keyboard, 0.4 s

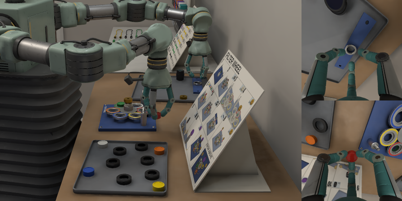R 22 497 1289, 0 100 0, 25 0 97, 25, tips 0 -21 146, 18 10 146, -17 10 146. L 210 515 1796, 0 100 0, 56 0 83, 37, tips 0 27 147, 23 -13 146, -22 -13 146. Base. Camera 573, 0 33 94, 100 -1 0

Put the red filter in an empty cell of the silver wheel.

R> a14 f8 w81 q7 x15
